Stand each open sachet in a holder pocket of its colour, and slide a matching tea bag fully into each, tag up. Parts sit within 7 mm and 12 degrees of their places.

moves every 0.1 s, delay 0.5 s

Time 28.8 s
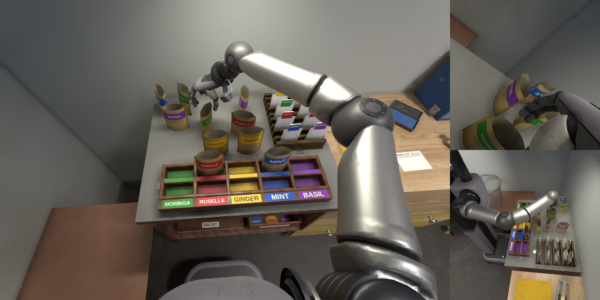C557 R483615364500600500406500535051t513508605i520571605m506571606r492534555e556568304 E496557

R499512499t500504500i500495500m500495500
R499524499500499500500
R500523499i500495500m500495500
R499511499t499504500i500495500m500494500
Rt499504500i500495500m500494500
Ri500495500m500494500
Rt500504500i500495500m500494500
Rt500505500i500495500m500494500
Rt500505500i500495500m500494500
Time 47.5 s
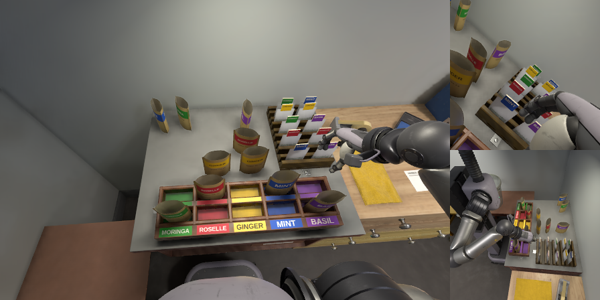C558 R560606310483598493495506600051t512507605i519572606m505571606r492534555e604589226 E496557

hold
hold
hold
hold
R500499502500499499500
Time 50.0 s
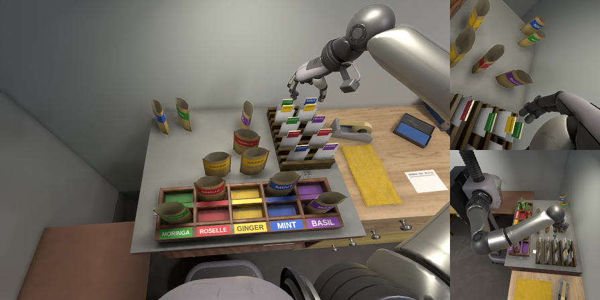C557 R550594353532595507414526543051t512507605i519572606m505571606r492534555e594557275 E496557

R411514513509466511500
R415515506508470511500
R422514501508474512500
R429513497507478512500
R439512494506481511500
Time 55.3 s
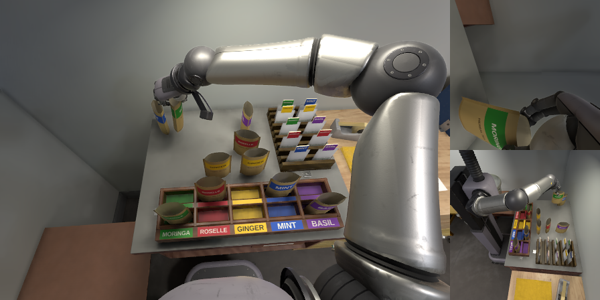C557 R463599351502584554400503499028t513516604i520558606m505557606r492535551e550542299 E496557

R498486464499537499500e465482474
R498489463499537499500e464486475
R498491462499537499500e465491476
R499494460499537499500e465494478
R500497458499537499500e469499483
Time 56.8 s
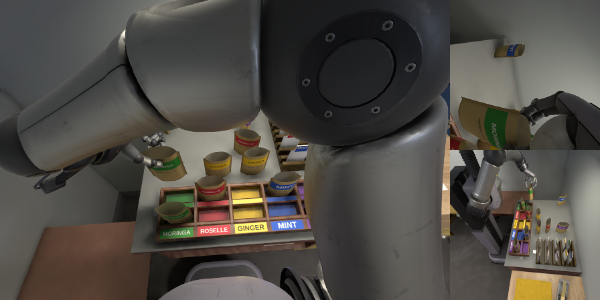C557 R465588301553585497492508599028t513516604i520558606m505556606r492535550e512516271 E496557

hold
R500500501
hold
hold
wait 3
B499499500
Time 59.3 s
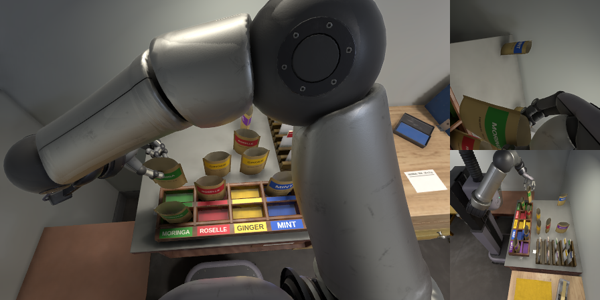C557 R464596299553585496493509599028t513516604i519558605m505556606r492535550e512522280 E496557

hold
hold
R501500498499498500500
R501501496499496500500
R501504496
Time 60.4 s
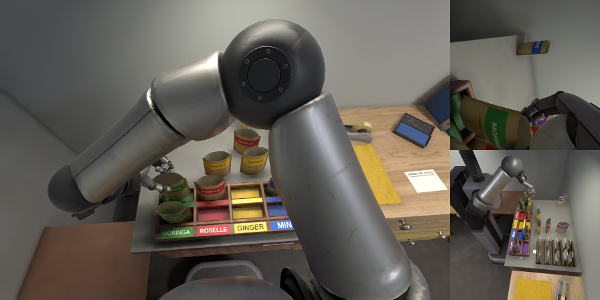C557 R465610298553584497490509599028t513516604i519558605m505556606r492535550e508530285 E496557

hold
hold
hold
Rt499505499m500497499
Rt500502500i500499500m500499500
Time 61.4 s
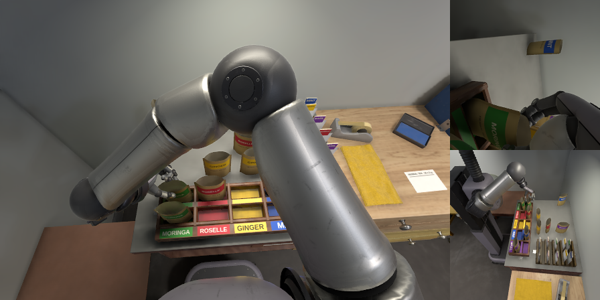C557 R465621298554584497490509599028t513516604i519558605m505556606r492535550e505538290 E496557

Rt500495500r500499504
hold
Rr500500503
R500499500
Ri501500500
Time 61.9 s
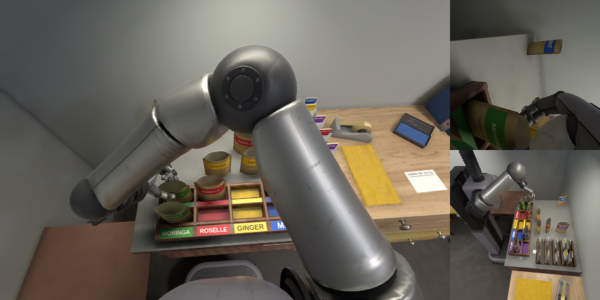C557 R465621298554584497490509599035t513513605i519562605m505560606r492535550e505538290 E496557

R500497501
R500490502
R500482503
R500473502
R500467501e512486497
R500468500e512488497
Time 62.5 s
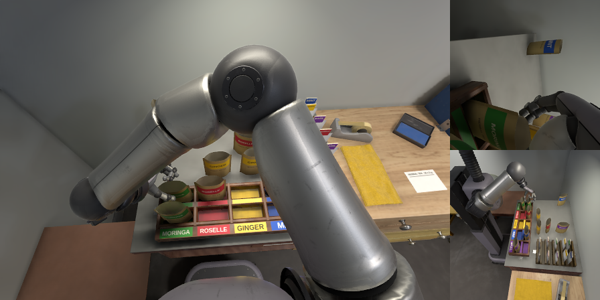C557 R465620299554584497490510599051t513508604i519571605m505571606r492534555e505537290 E496557

R500474499e510491498
R500484499
hold
hold
R500499500
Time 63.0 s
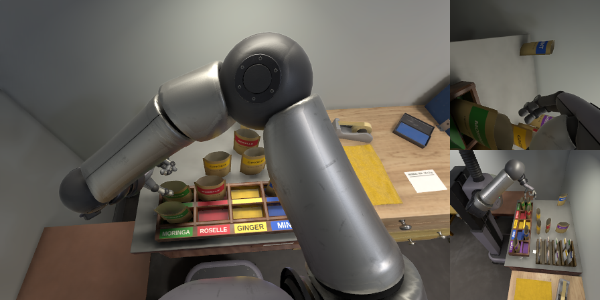C557 R465613300554584497490509599051t513508604i520571605m505571606r492534555e508533289 E496557

hold
hold
R499500500499499500500
R497500500497497500500
R494500499495495499500
R491499499491493499500
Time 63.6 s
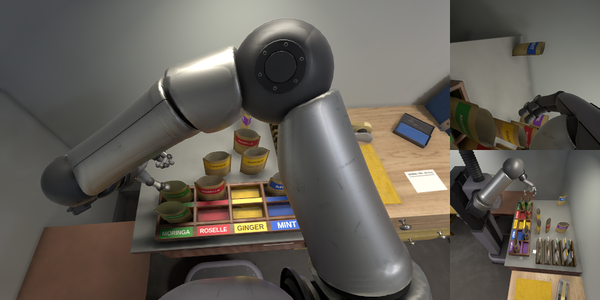C557 R465606299554584497490509599051t513508604i520571605m505571606r492534555e511531288 E496557

R488499500488490499500
R485499501485487499500
R483498502483483500500
R480497503481479501500
R478495505480476502500
R477494508479473503500
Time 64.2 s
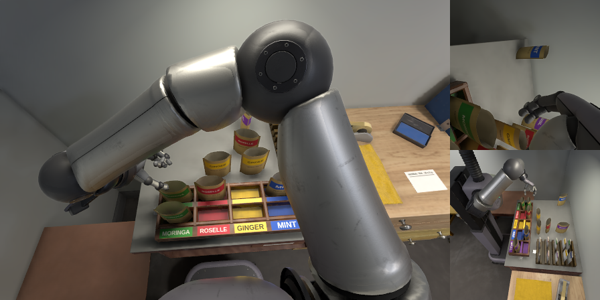C557 R463606299554584496485515598051t513508604i520571605m505571606r492534555e511532289 E496557

R476493512480471505500
R476492516481468508500
R476491520483466511500
R477491526485464513500
R479491530488464515500e507519511
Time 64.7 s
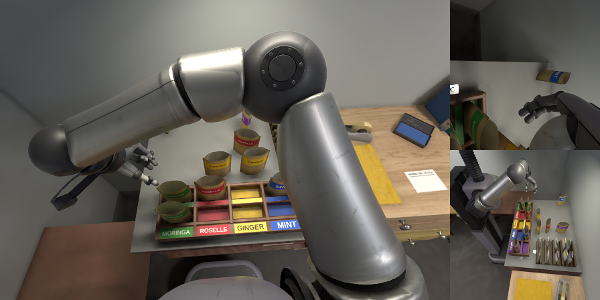C557 R456605300557582489461539584051t513508604i520571605m505571606r492534555e512536293 E496557

R481493535492464517500
R484494540496465519500
R487495544500466520500
R491497547503468521500
R494499549507471521500
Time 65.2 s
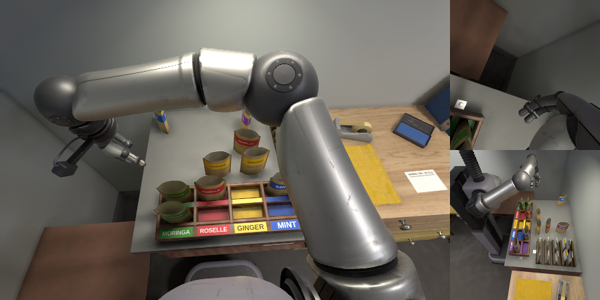C557 R445601307552585491425550544051t513508604i520571605m505571606r492534555e515544298 E496557

R498502551510475520500
R501504551512478519500
R504506550514481517500
R507507547515484515500
R510509544515486513500
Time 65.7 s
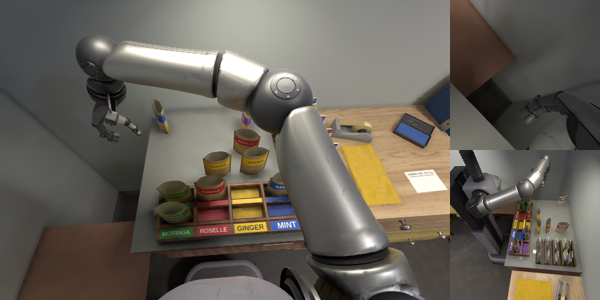C557 R437599325527596506404527496051t513508604i520571605m505571606r492534555e518554302 E496557

R511509540515489511500
R512510536514491509500
R511508530513494507500
R510507524511495506500
R508506518508497504500
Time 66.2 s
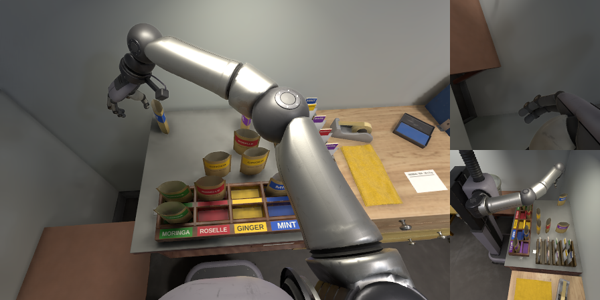C557 R437601348495596526406504467051t513508604i520571605m505571606r492534555e521564305 E496557

R506504512506498503500
R503502506
hold
hold
hold
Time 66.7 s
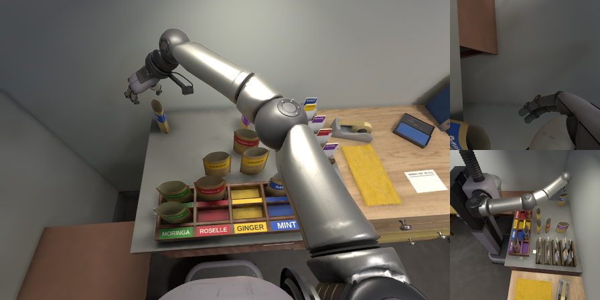C557 R441605363478588543411500455051t513508604i520571605m505571606r492534555e523570306 E496557

hold
R500499499
hold
R500499498
hold
hold
R500499499
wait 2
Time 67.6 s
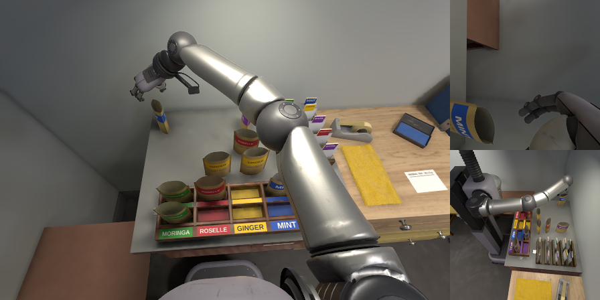C557 R443606367475585547412500453051t513508604i520571605m505571606r492534555e523572306 E496557

R500509499
R500520499
R500527499
R500526499
R499517499
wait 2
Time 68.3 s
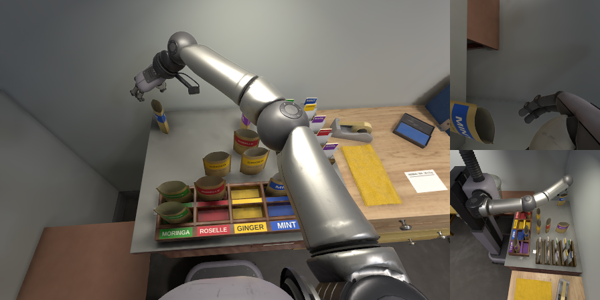C557 R443607367475585547411500453051t513508604i520571605m505571606r492534555e524572306 E496557

hold
R501513499500498500500t500504500i500496500m500495500
R501524499500497500500t500505500i500495500
R501523499500497500500t500505500i500495500m500495500
Rt500504500i500495500m500494500
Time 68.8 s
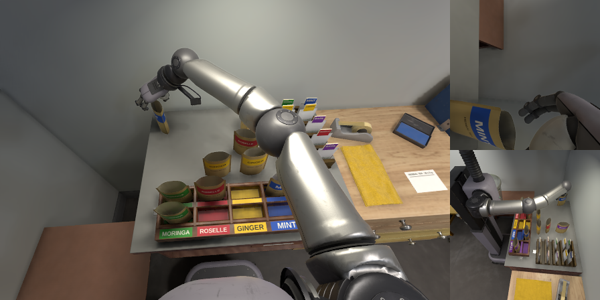C557 R443616367475585547411500453051t513508604i520571605m505571606r492534555e523576306 E496557

Rt500504500i500495500m500494500
Rt500504500i500495500m500494500
Rt500504500i500495500m500494500
Rt500504500i500495500m500494500
Rt500504500i500495500m500494499
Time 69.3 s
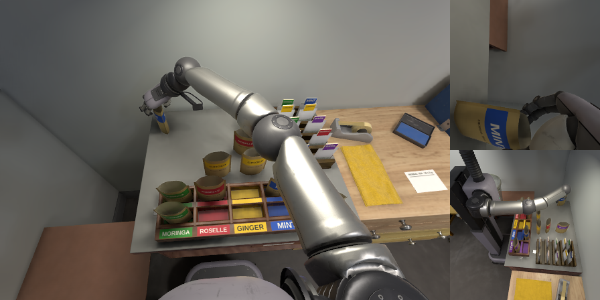C557 R443622367474585546413500451041t513512605i520566605m505566606r492534555e522579305 E496557

R499497499t499500500i500495500m500499499
R499487499t500504500i499499500m500498499
R500475498500501500500t500507499i499499499m500497499r500500498
R505460493500507499500
R512451486500515499500t501507499i500497499m500496499r500500497
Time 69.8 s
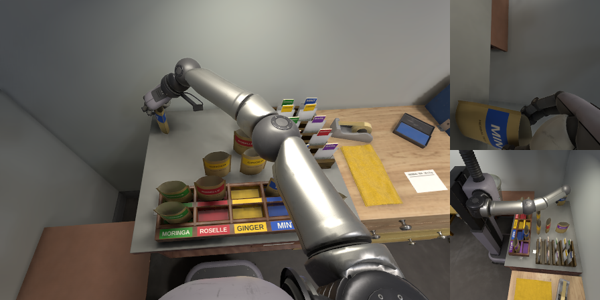C557 R443623367474585546413500451029t513516605i520559605m505558606r492534555e522580305 E496557

R521454476501523499500m500495499
R529463467501529500500e559447497
R532473462500533501500r500501498e551441489
R531478461499534501500e538441483
R529481462498535501500e524445480
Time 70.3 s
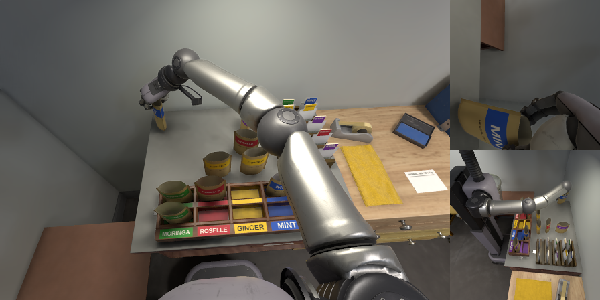C557 R444614366476585547411500454028t513517605i520558605m506557606r492534553e525576306 E496557

R528481464499536500500e515454480
R528481467499536500500
R527481469499536500500
R527482470499536500500
R527483470499537500500e496474485
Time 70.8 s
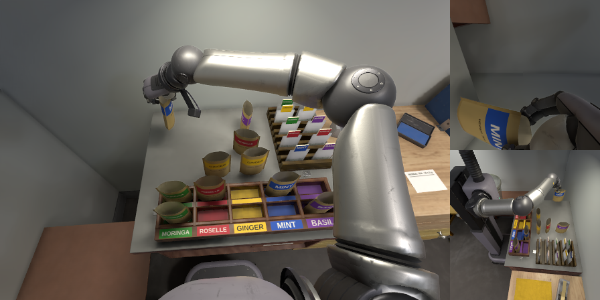C557 R457600353499584554400501497028t513517605i520558605m506557606r492535551e546553304 E496557

R527484470500536500500e494477486
R528486469500536499500e493479487
R530489468499536499500
R532492466499536499500
R534496464499536500500
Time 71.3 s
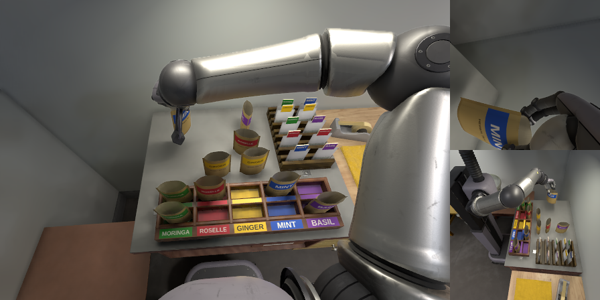C557 R470592340526585546412501548028t513517605i520558605m506557606r492535550e551536296 E496557

R536499462499536499500e497486488
R538501461499534499500e502490490
R539501461499531499500
R534502466499522500500
R526503473499514500500
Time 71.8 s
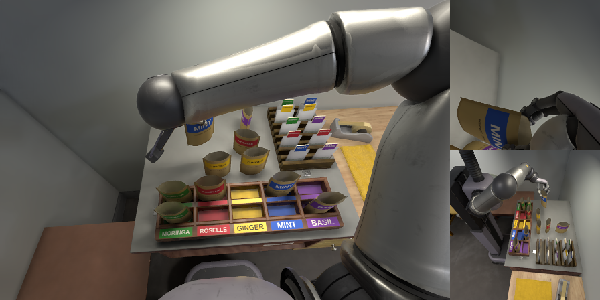C557 R484587326546585526449502586028t513517605i520558605m506557606r492535550e549527290 E496557

R515503483
hold
hold
hold
hold
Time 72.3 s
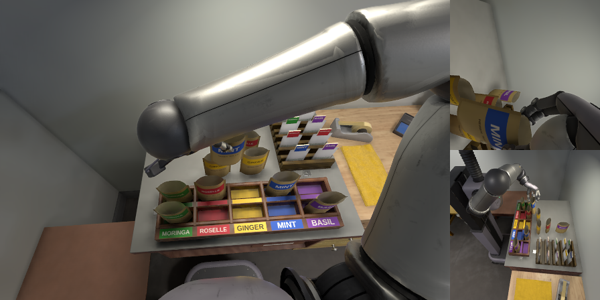C557 R500587310553585504490502599028t513517605i520558605m506557606r492535550e550522285 E496557

hold
hold
R498501500
hold
hold
Rt499507499m499496499
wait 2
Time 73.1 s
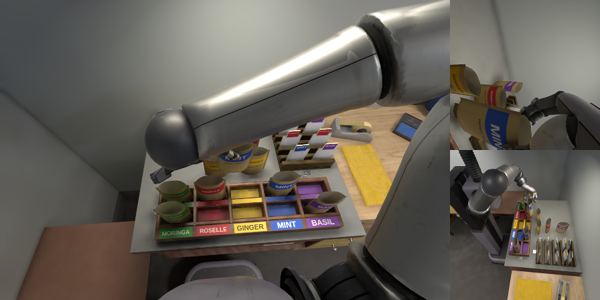C557 R503588307553585501493503600028t513517605i520558605m506557606r492535550e552521283 E496557

B498497500
B493488500
B485475500
B478462500
R506498496 B472453500
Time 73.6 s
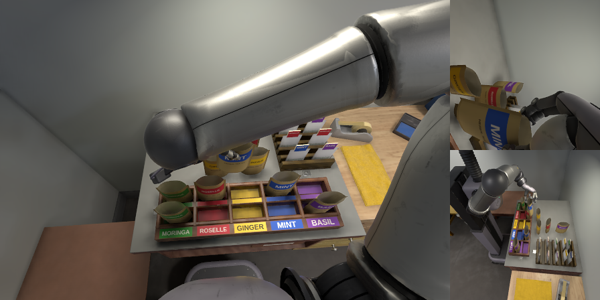C557 R502588307553585501493503600028t513517605i520558605m505557606r492535550e551521284 E496557

B470450501
B472452501
B477460500
B483471500
B491486500
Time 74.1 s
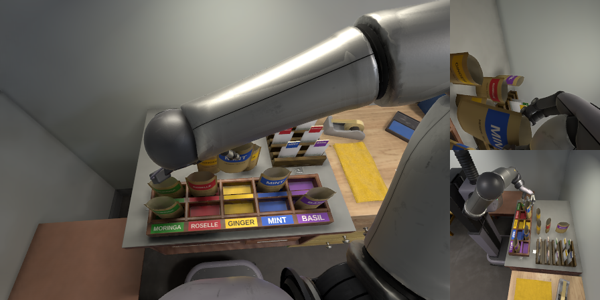C558 R503588306553585501493503600028t512517605i520558605m505557606r492535550e553521283 E496557

hold
hold
hold
hold
hold
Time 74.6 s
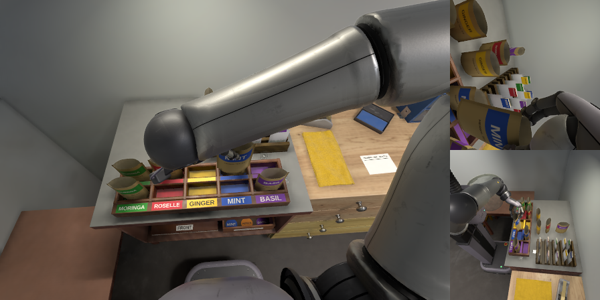C557 R502588307553585501493502600028t512517605i520558605m505557606r492535550e550521284 E496557

hold
hold
hold
hold
hold
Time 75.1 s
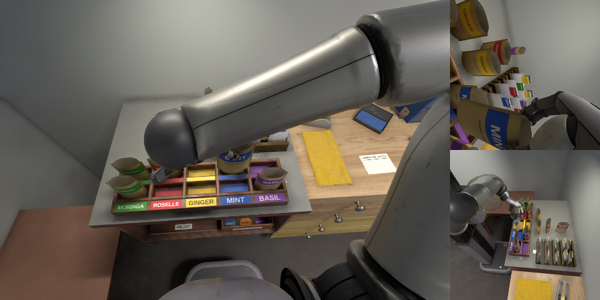C557 R503588307553585501493503600028t512517605i520558605m505557606r492535550e552521283 E496557

R501511499
R502525500
R502541500e488513516
R501548500t501507499e483517520
R500546499e483518520
R499537499
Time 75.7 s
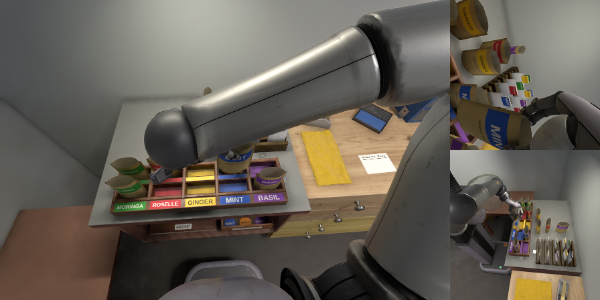C557 R503588307553585501493503600028t512517605i520558605m505557606r492535550e552521284 E496557

R499522499
R499510499
hold
hold
hold
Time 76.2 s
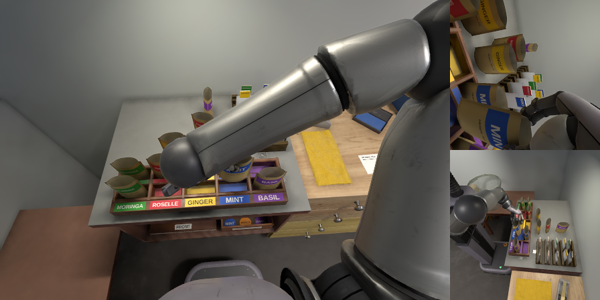C557 R503604307553585501493503600028t513517605i520558605m505557606r492535550e547526290 E496557

R500504498499499500500
R500511497499498500500
R500521498499498500500
R499528499
R500527500
R499520500e492512509
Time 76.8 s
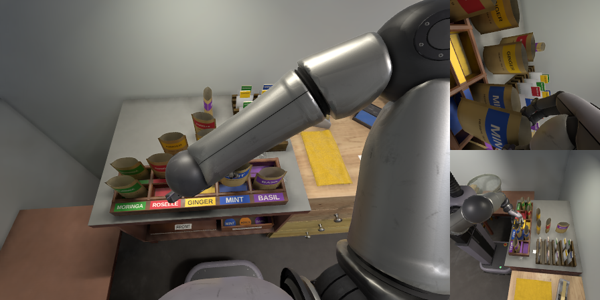C557 R503609306553585501493503600028t513517605i520558605m505557606r492535550e544528292 E496557

R499510500
hold
hold
hold
Rt500505499i500498500m500497499
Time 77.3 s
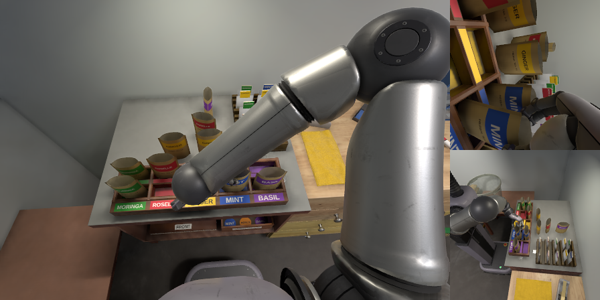C557 R504619306553585501491504600028t513517605i520558605m505557606r492535550e540532295 E496557

Rt500502500i500499500m500499500
Rt500499500i500501500m500501500
Rt500498500i500502500m500502500
Rt500497500i500504500m500504500
Rt500496500i500505500m500505500
Rt500491500i500511500m500513500r500499502
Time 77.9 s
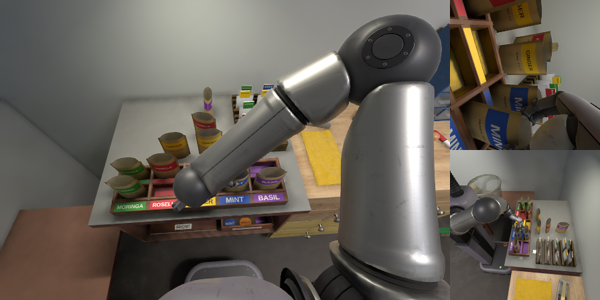C557 R503620306553585501491504600028t513517605i520558605m505557606r492535550e540534296 E496557

Rt500494500m500511499r500499504
hold
Rm500502499r500500503
hold
R500499499
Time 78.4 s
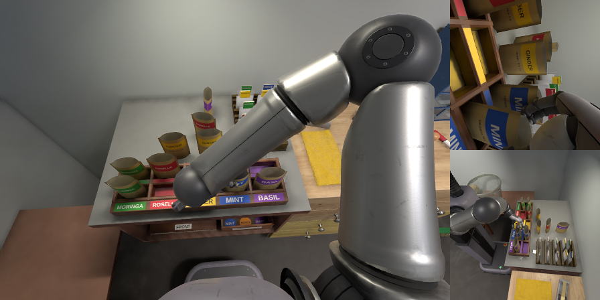C557 R503620306553585501491504600035t513513605i520562605m505561606r492535550e540534296 E496557

R500497498
R500490497
R500482496
R499473497
R499467498
R500468499e516487488
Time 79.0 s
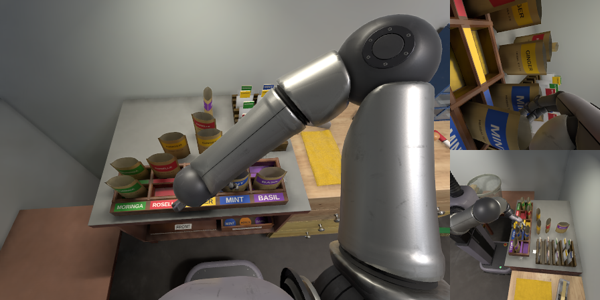C557 R503620306553585501491504600051t513507605i520571605m505571605r492534555e540534296 E496557

R500473499
R500484499
R499492500
hold
hold
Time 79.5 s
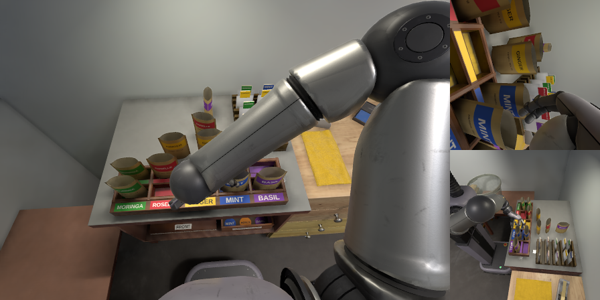C557 R503613305553585501491504600051t513507605i520571605m505571605r492534555e543529293 E496557

hold
hold
R496499503500500501500
R486499510500500505500e500507506
R473497521501501510500e500515512
